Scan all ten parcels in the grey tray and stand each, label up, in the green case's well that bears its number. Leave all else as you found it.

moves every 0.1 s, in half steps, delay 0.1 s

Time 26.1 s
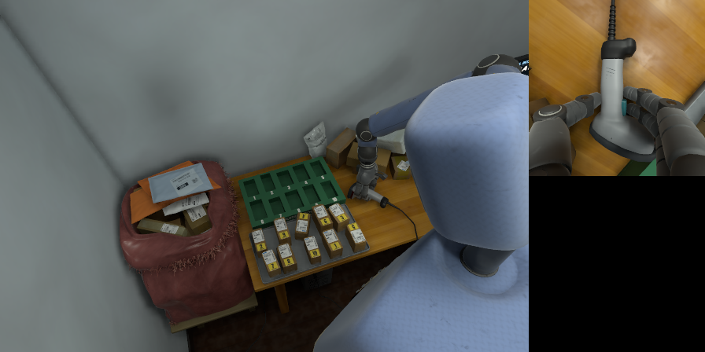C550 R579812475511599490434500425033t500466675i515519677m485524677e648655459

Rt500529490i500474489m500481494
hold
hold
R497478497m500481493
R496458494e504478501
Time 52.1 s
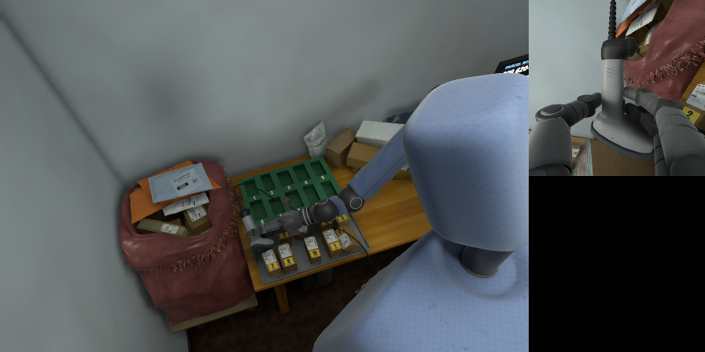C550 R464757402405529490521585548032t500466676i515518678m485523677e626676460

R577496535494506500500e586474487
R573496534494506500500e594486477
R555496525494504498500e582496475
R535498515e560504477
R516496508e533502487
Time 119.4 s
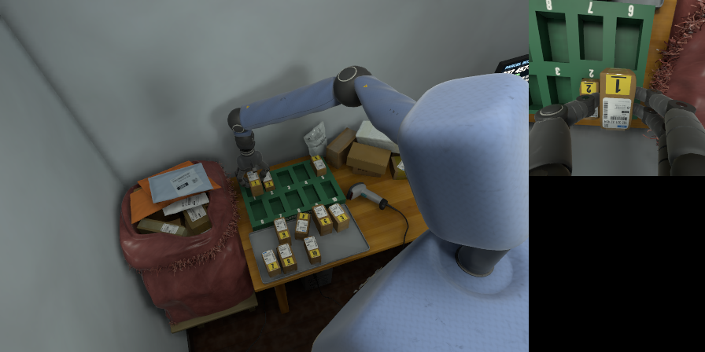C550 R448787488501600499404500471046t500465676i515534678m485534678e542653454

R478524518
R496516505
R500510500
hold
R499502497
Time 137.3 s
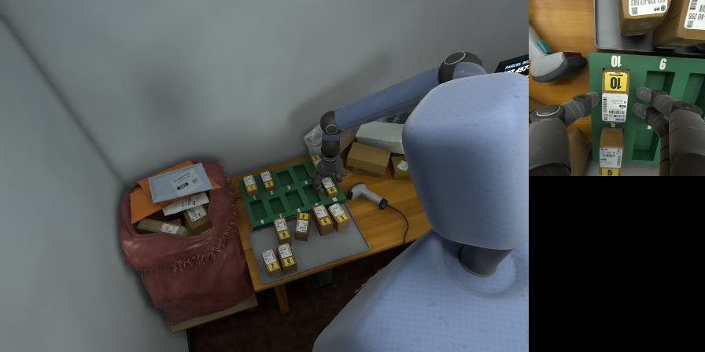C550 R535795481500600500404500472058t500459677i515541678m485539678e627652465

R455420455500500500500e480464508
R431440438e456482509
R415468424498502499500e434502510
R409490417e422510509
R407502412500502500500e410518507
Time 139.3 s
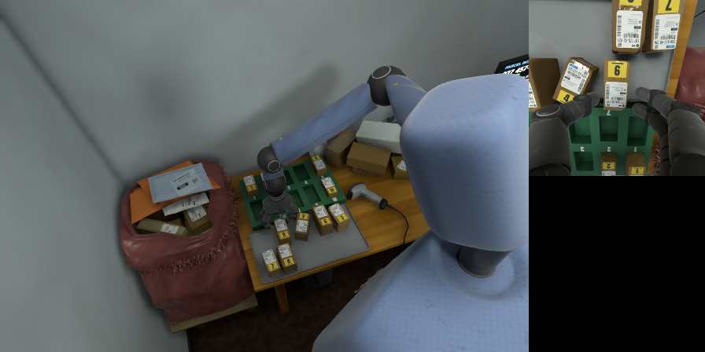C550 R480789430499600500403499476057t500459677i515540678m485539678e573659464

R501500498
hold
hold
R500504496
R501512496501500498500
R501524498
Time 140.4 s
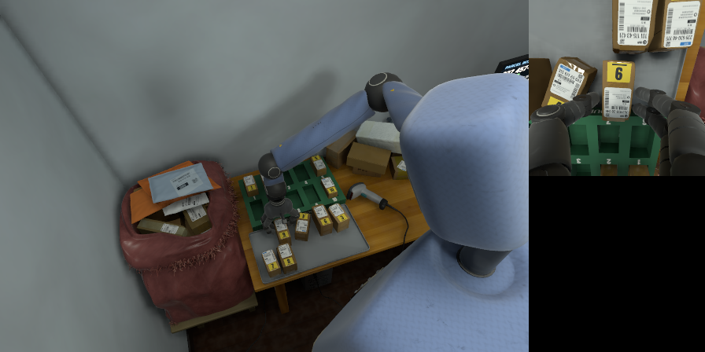C550 R480800430500600500403500476057t500459677i515540678m485539678e571666462

Re501508498
R499500497
hold
hold
Rt500504500i500496500m500496500
Rt500505500i500495500m500495500
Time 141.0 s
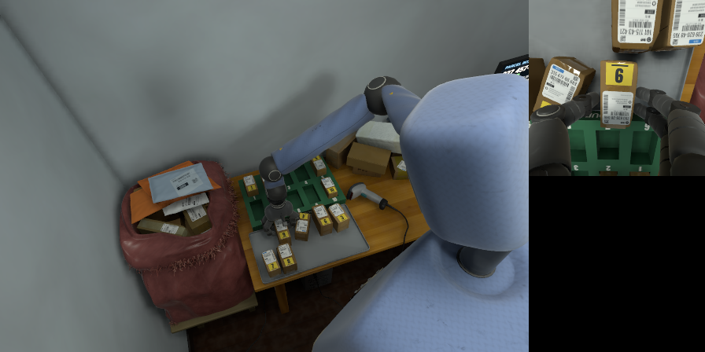C550 R480802431500600500403500476057t500459677i515540678m485539678e571666462

Rt500505500m500495500
Rt500505500i500495500m500495500
Rt500505500i500495500m500495500
Rt500501500i500495500m500501500
Rt500507498i500496499m500495499
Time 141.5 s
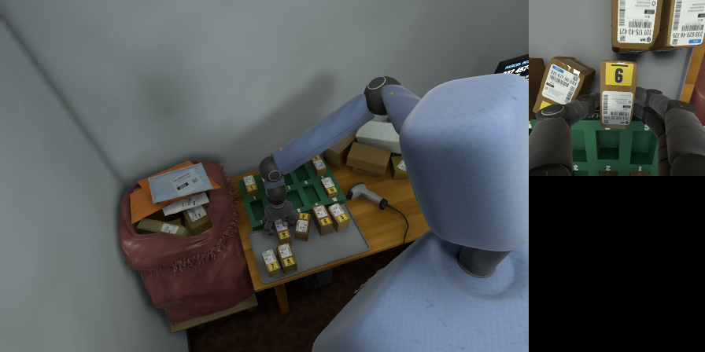C550 R480802431500600500403500476044t500466677i515533678m485533678e571666462

Rt500513496i500492498m500490498
Rt500519494i500487496m500485496
hold
R499494497t500518495i500486497
R499482497
R499466497
R500438500e509462510
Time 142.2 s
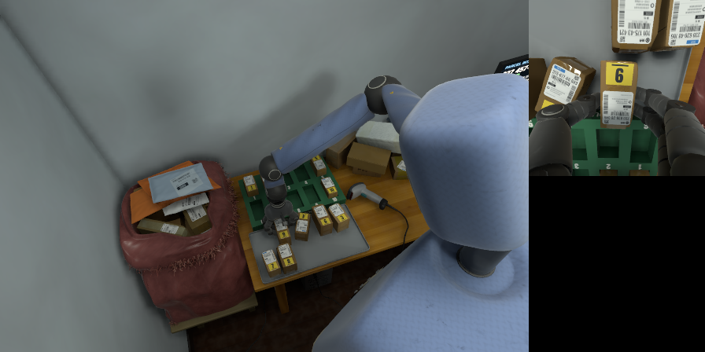C550 R480799431500600500403500476043t500467676i515533678m485533678e572665463

R505414504e512444513
R516402521
R530408539
R546430564
R560456580498498499500e574462513
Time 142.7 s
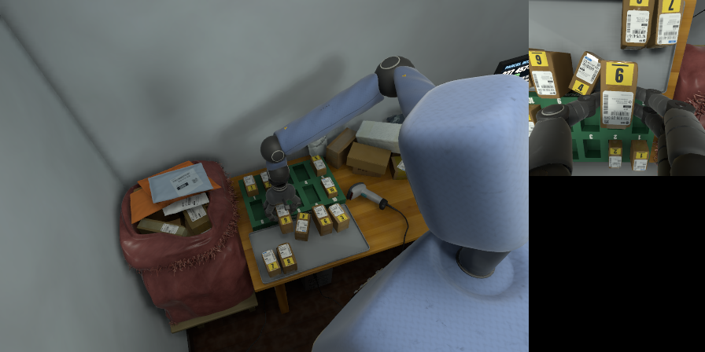C550 R486778439500600501403500475043t500467676i515533678m485533678e583650467

R568480594e584474510
R571494597501498498500e579486506
R573502596501498498500e576492503
R571504595e570492501
R568512592500498500500e565500499
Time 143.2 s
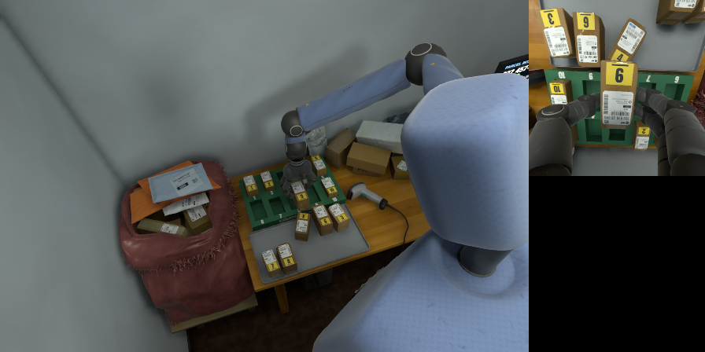C550 R505777464500600500404500474043t500467676i515533678m485533678e603645468

R559524582e550506497
R545544562503498499500
R530556539
R513548516
R503530503
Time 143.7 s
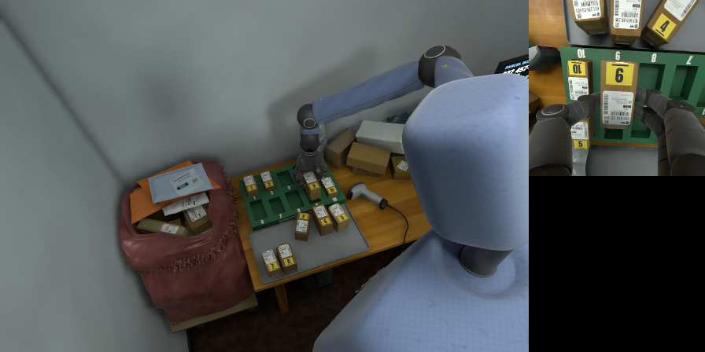C550 R515788479500600500404500472043t500467676i515533678m485533678e610650467

R501514498
R501506496
R501500498
R499500497
hold
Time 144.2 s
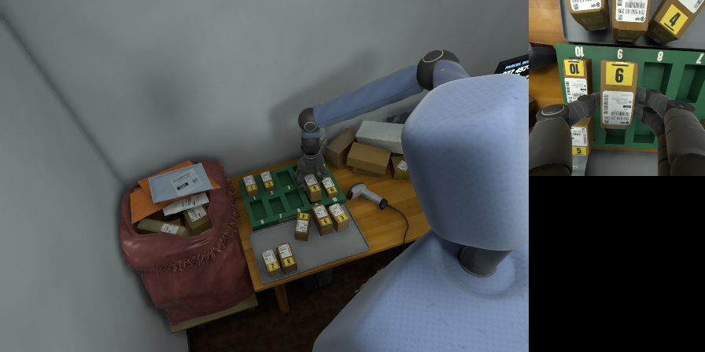C550 R516791479500600500404501472043t500467676i515533678m485533678e610652467

hold
hold
R499498497
R496500499500498500500
R496504499
R497506497
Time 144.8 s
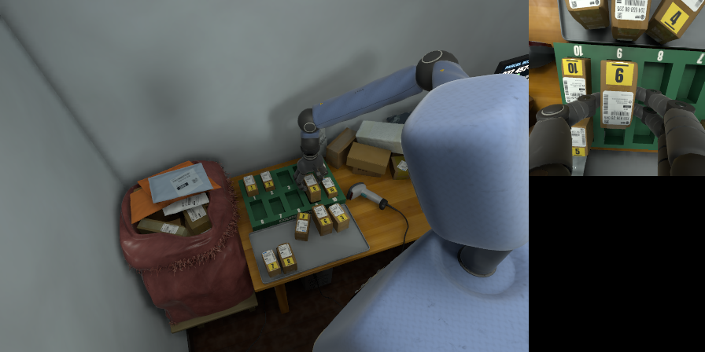C550 R515792480500600500404500472043t500467676i515533678m485533678e609652467

R499508497
R501506498
R501506498
R501508496
R500508496
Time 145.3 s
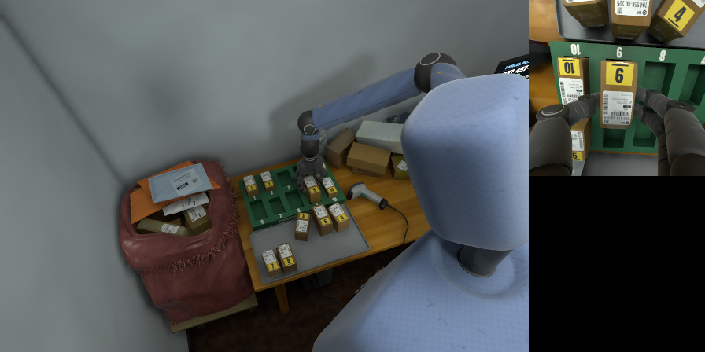C550 R515795480500600500404500472043t500467676i515533678m485533678e608654467

R499508497
R499508497
R501508498
R499508497e494502500
R499506497
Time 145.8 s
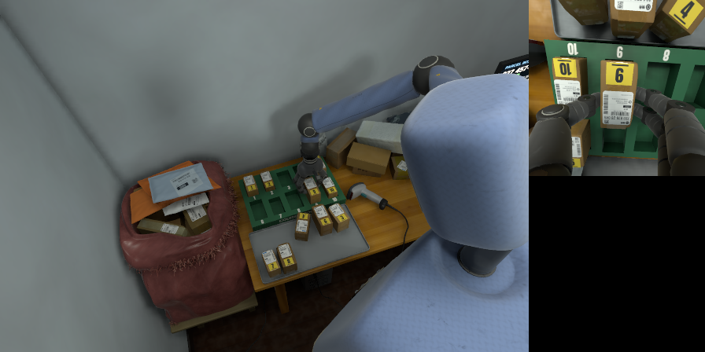C550 R515799480500600500404501472043t500467676i515533678m485533678e607656467

R499506497
R499506497
R499508497
R499508497
R501506498
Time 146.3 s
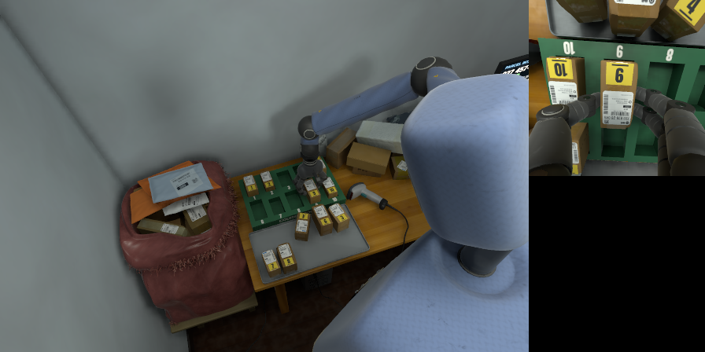C550 R515801480500600500404500472043t500467676i515533678m485533678e606657467

hold
R499496497
hold
hold
hold
Ri500486496
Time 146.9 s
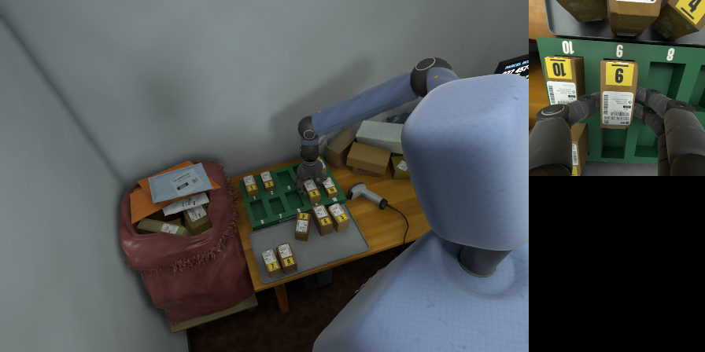C550 R515802480500600500404500472043t500467676i515533678m485533678e606657467

hold
R501498496t500511497i500491497m500491498
Rt500502500i500499500m500498500
Rt500499500i500501500m500501500
Rt500498500i500502500m500503500
Rt500497500i500503500m500504500
Ri500503500
R499496497t500498500m500501500
Rt500498500
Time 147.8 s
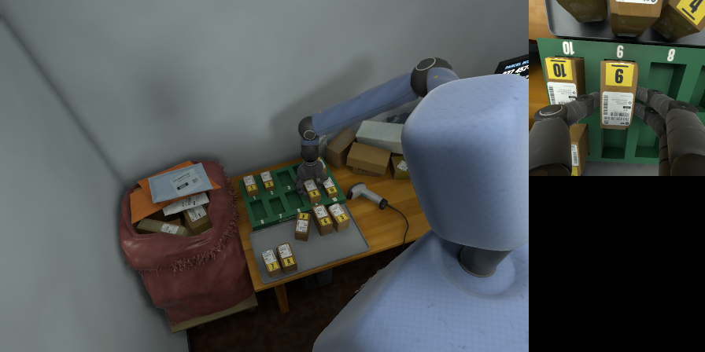C550 R515802480500600500404500472052t500463677i515537678m485537678e607657467

R499492497
R499484497
R499470497
R499450497
R499442497
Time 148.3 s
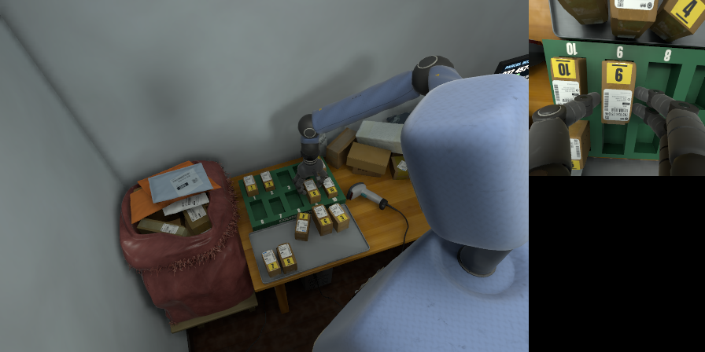C550 R515796480500600501404500472053t500461677i515537678m485537678e608655467

R499452497
R501472498
R499486497
hold
hold
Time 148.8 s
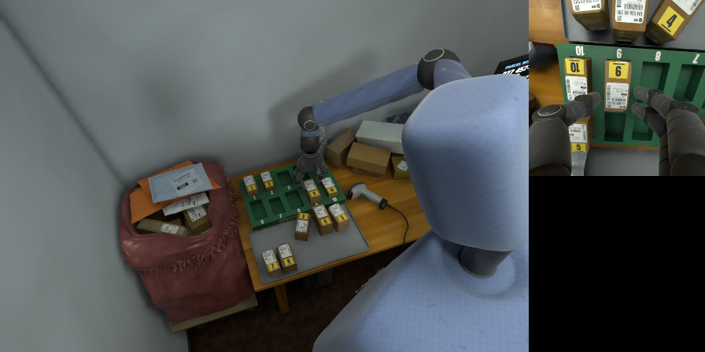C550 R515789479500600500404500472053t500461677i515537678m485537678e610651467

hold
R492498482500492500500t500493500i500507500m500507500
R480498463500482500500t500485500i500515500m500515500e480498501
R462498435500466500500t500479500i500521500m500522500e461496502
R450498411500452500500e448498502
R439502394500444500500e440500501
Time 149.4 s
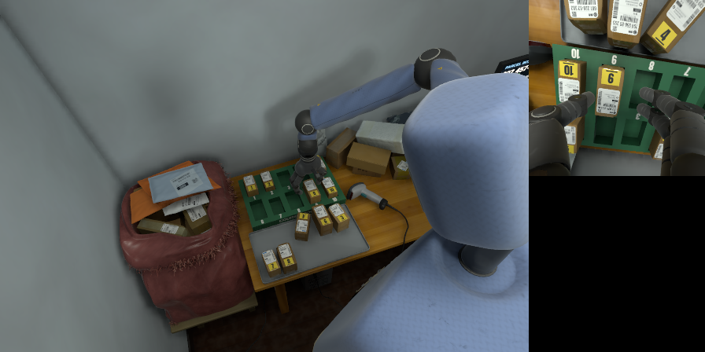C550 R510790470500600500411500455087t500444677i515554678m485554678e603650468

R439500390500442500500e428502499
R439500390500440500500m500501500e422502497
R437500389498440499500e423504495
R439500390498442499500e415502492
R441500390500442500500
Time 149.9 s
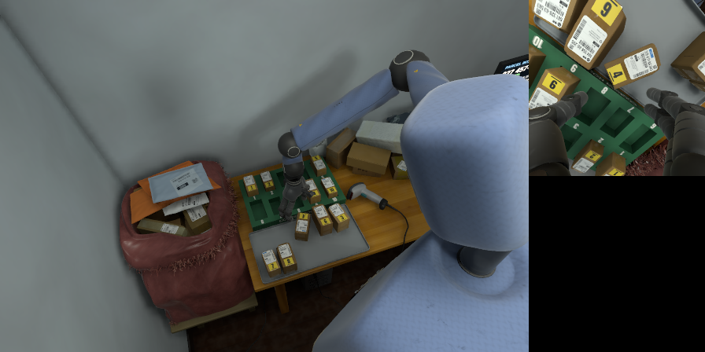C550 R494790442500600500446500416098t500439677i515559678m485560678e582650467

R439500390500440500500
R437500389498440499500
R439500390498442499500e401504474
R439500390500442500500e400498471
R439500394499444502500e400502465
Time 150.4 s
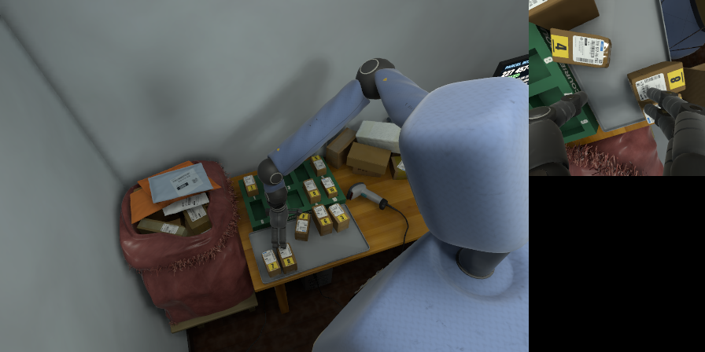C550 R478791414500600500497500400098t500439677i515559678m485560678e556650460

R445502401500448500500
R461498428500462500500
R477498457500478500500
R491498479499488502500
R494498487
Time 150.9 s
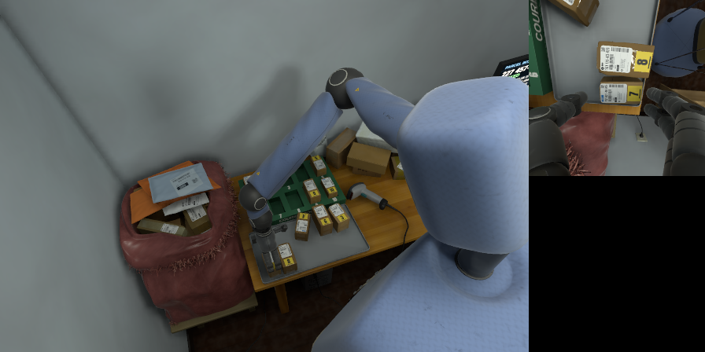C550 R468792395500600500532500405098t500439677i515559678m485560678e540651454

R496498492498498499500
R496498494498498499500
R497498497500498500500
hold
hold
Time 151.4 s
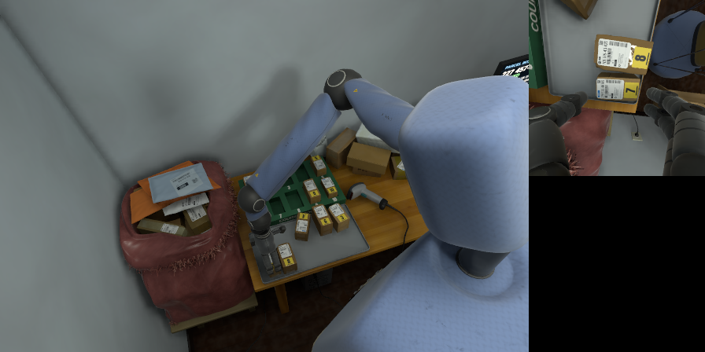C550 R467792394500600500535500406098t500439677i515559678m485560678e539651454

hold
hold
R506502496
R510508495
R510522497
R505536498
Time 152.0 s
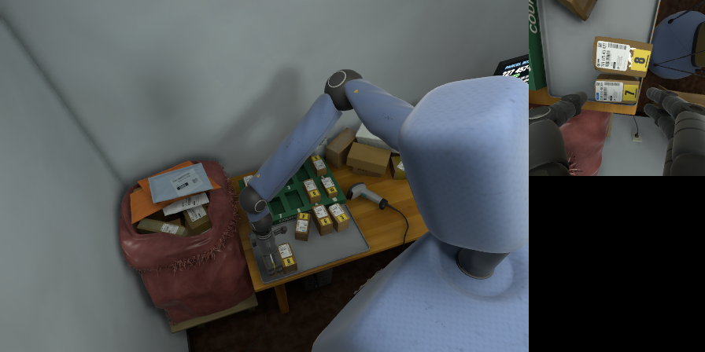C550 R469794394500600500535500406098t500439677i515559678m485560678e540653454

R501544496e496528494
R501544498
R501532498
R499520497502500501500
R500508496
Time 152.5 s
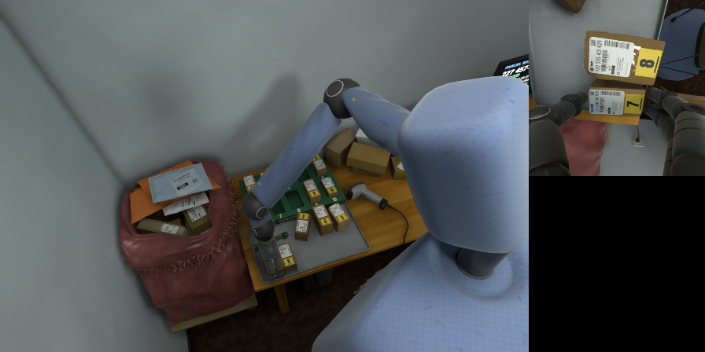C550 R469804394500600500535500406098t500439677i515559678m485560678e539659453

hold
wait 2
Rt500505500i500496500m500496500
Ri500495500m500495500
Ri500495500m500495500
Rt500502500i500495500m500495500
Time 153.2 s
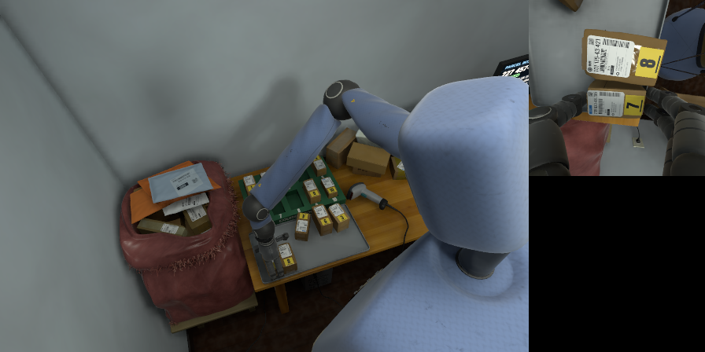C550 R469804394500600500535500406090t500443677i515556678m485556678e539659452

Rt500497500i500495500m500495500
Ri500495500m500495500
Ri500495500m500495500
Ri500501500m500495500
Ri500501500m500495500
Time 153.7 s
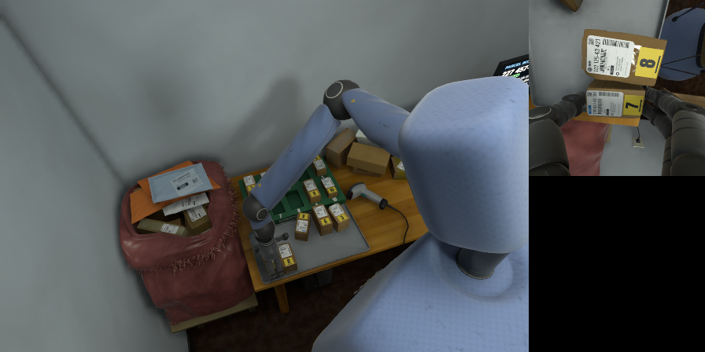C550 R469804394500600500535500406087t500440677i515550678m485550678e539659452

Rt500504500i500497500m500498500
Rt500512499i500491499m500493499
Rt500519499i500486499m500488499
Rt500520499i500486499m500486498
Rt500520499i500484499m500484498
R499496497i500484498
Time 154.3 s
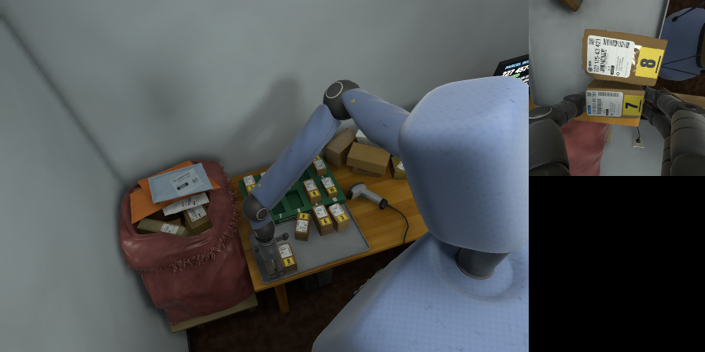C550 R469804394500600500535500406082t500443676i515548678m485548678e539659452

R499482497
R499460497
R500428500
R500400504e513430516
R500388522e523416519
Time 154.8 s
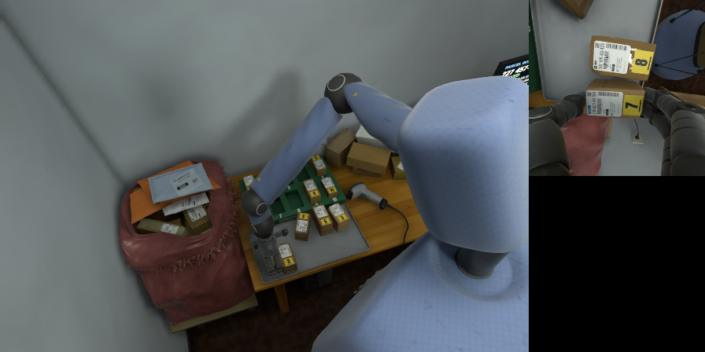C550 R469791394499600500535500406082t500443676i515548678m485548678e541650455

R502392541501502498500e533416521
R508416576499504497500
R511446602
R512482622500504500500
R514508629e561492521
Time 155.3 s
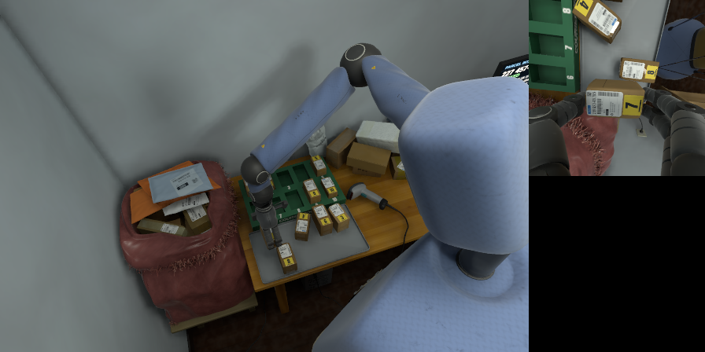C550 R471773416500600500532500405082t500443676i515548678m485548678e555635461

R514526629500504500500e553504518
R512528628500504500500e544508514
R514532627503504499500
R514530627502504501500
R514544610502504501500
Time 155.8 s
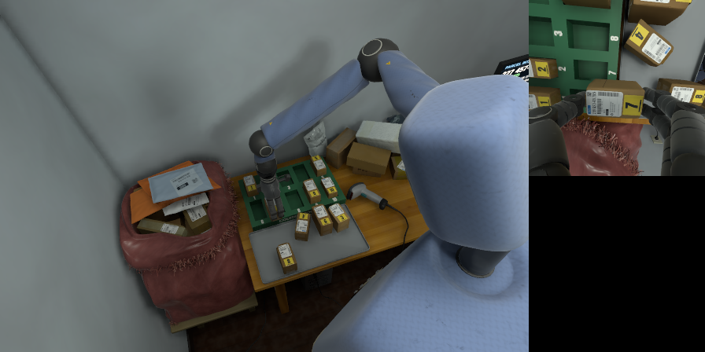C550 R475782450500600499529499404082t500443676i515548678m485548678e566637464

R511554590
R505548551
R502534518
R498518499
R500508496
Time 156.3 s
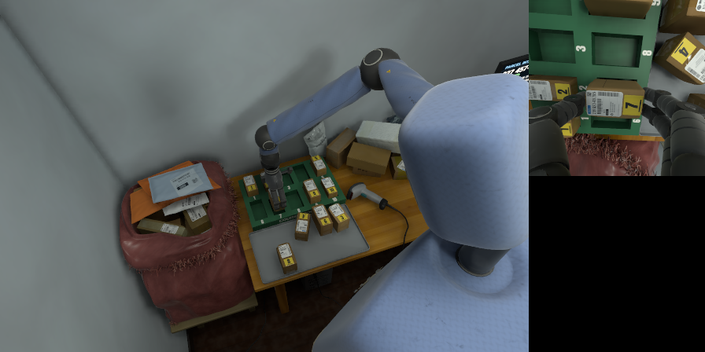C550 R476793463500600499528499404082t500443676i515548678m485548678e567644464

R500504496
hold
hold
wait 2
R500498496
R498502493
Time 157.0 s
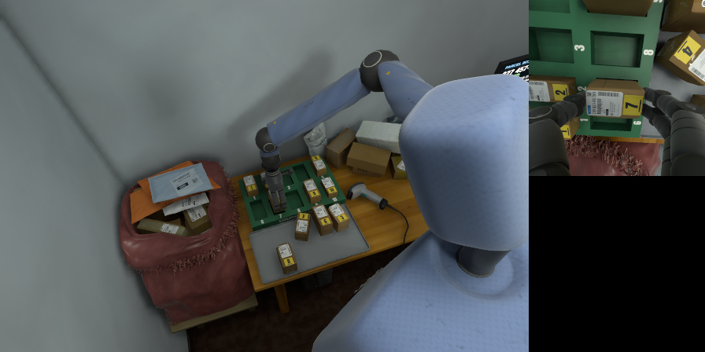C550 R476794463500600500528500404082t500443676i515548678m485548678e566645464

R496504492e486504497
R498506495
R499506497
R501508498
R499508497
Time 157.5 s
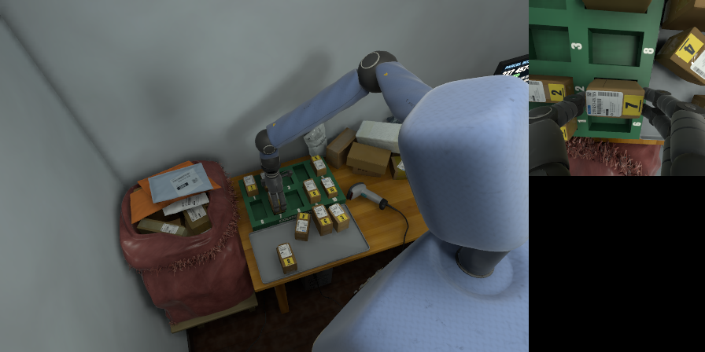C550 R476796462500600500528500404082t500443676i515548678m485548678e565646464

R499508497
R499508497
R499506497
R499508497
R499508497
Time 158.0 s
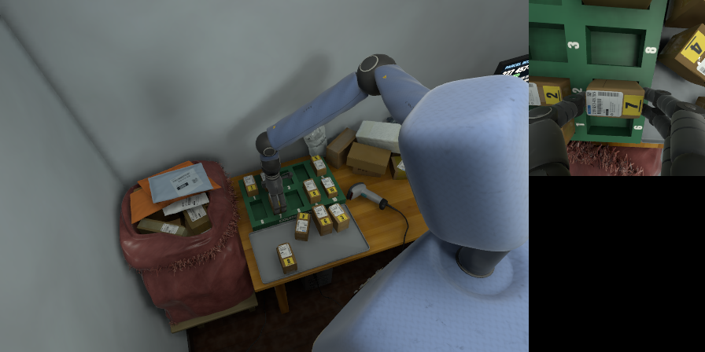C550 R476799462500600500528500404082t500443676i515548678m485548678e564648463

R501508496
R501508496
R499508497
R499508497
R499508497
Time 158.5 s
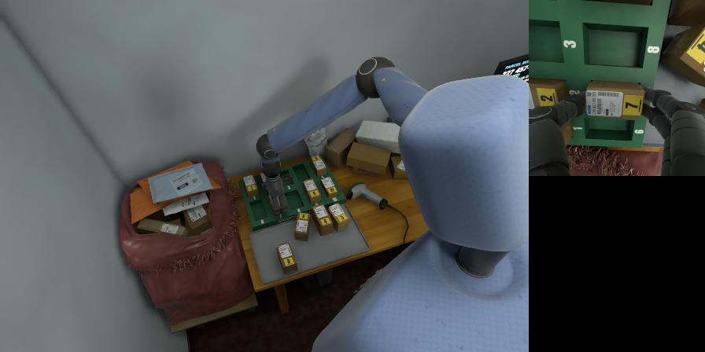C550 R476802462500600500528500404082t500443676i515548678m485548678e564651463

R501508498
R499504497
hold
R501496498
hold
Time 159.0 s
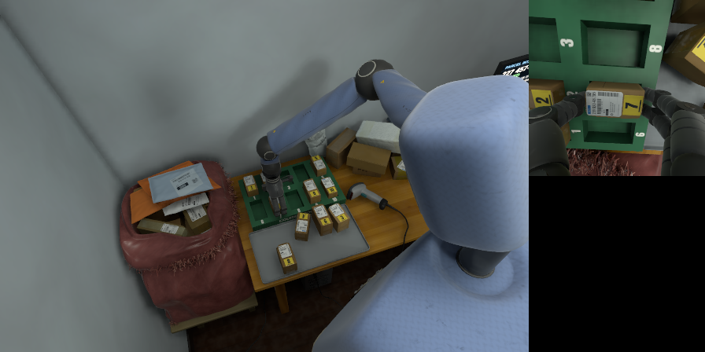C550 R476804462500600500528500404082t500443676i515548678m485548678e564652463

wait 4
R499498497t500511500i500491499m500491499
Rt500501500i500499500m500499500
Rt500499500i500501500m500501500
Rt500498500i500503500m500503500
Rt500497500i500504500m500504500
Rt500493500i500510500m500511500
Rt500489500i500515500m500515500
